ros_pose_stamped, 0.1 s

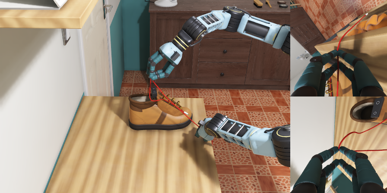R 662 -130 304, 69 13 -71, -72 0 -70, 0, tips 18 -7 132, 19 9 132, -19 6 132, -19 -4 132. L 448 -121 34, -1 -75 -66, 60 53 -61, 0, tips 18 3 132, 19 -8 132, -19 -5 132, -19 5 132. Base. Camera 789 982 875, -8 -86 -51, -100 9 0
right_pose: {position: {x: 0.6619, y: -0.1299, z: 0.3040}, orientation: {x: -0.672, y: 0.635, z: -0.223, w: 0.308}}
right_gripper: {position: 0.0000}
right_thumb: {thumb_x: 0.0184, thumb_y: -0.0066, thumb_z: 0.1325}
right_index: {index_x: 0.0186, index_y: 0.0088, index_z: 0.1324}
right_middle: {middle_x: -0.0186, middle_y: 0.0057, middle_z: 0.1318}
right_ring: {ring_x: -0.0186, ring_y: -0.0044, ring_z: 0.1318}
left_pose: {position: {x: 0.4481, y: -0.1214, z: 0.0339}, orientation: {x: 0.287, y: 0.865, z: -0.393, w: 0.126}}
left_gripper: {position: 0.0000}
left_thumb: {thumb_x: 0.0185, thumb_y: 0.0033, thumb_z: 0.1324}
left_index: {index_x: 0.0186, index_y: -0.0079, index_z: 0.1324}
left_middle: {middle_x: -0.0186, middle_y: -0.0047, middle_z: 0.1320}
left_ring: {ring_x: -0.0186, ring_y: 0.0055, ring_z: 0.1318}
base: {forward: 0.0000, left: 0.0000, turn_left: 0.000}

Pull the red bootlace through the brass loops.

right_pose: {position: {x: 0.6629, y: -0.1294, z: 0.3032}, orientation: {x: -0.672, y: 0.635, z: -0.223, w: 0.308}}
right_thumb: {thumb_x: 0.0186, thumb_y: 0.0130, thumb_z: 0.1225}
right_index: {index_x: 0.0186, index_y: -0.0185, index_z: 0.1175}
right_middle: {middle_x: -0.0186, middle_y: -0.0176, middle_z: 0.1177}
right_ring: {ring_x: -0.0186, ring_y: 0.0203, ring_z: 0.1167}
left_pose: {position: {x: 0.4469, y: -0.1207, z: 0.0371}, orientation: {x: 0.287, y: 0.865, z: -0.393, w: 0.126}}
left_thumb: {thumb_x: 0.0185, thumb_y: -0.0151, thumb_z: 0.1226}
left_index: {index_x: 0.0186, index_y: 0.0190, index_z: 0.1174}
left_middle: {middle_x: -0.0186, middle_y: 0.0196, middle_z: 0.1173}
left_ring: {ring_x: -0.0186, ring_y: -0.0183, ring_z: 0.1182}
base: {forward: -0.0001, left: 0.0000, turn_left: 0.000}
